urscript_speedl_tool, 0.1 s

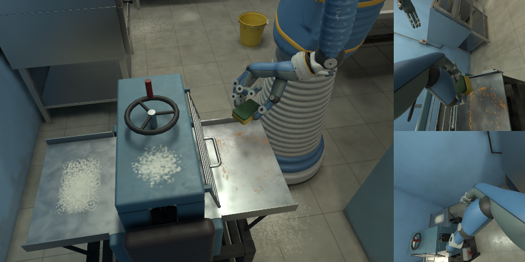R -260 367 1290, 17 47 -87, -92 39 3, 154, tips 26 -17 196, 37 167 199, 7 168 200, -22 168 194. L 181 748 790, -44 84 -32, 67 7 -74, 53, tips 26 -34 198, 42 -112 200, 11 -113 200, -19 -65 104. Camera 1753, 0 74 67, 100 1 0

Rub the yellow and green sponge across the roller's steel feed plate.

speedl(in_tool([0.000, 0.000, 0.000, 0.00, 0.00, 0.00]), a=5) # right
rq_move(0) # right
set_thumb([0.000, 0.000, 0.000]) # right
set_index([0.000, 0.000, 0.000]) # right
set_middle([0.000, 0.000, 0.000]) # right
set_ring([0.000, 0.000, 0.000]) # right
speedl(in_tool([0.000, 0.000, 0.000, 0.00, 0.00, 0.00]), a=5) # left
rq_move(192) # left
set_thumb([0.000, 0.000, 0.000]) # left
set_index([0.000, 0.000, 0.000]) # left
set_middle([0.000, 0.000, 0.000]) # left
set_ring([0.000, 0.000, 0.000]) # left
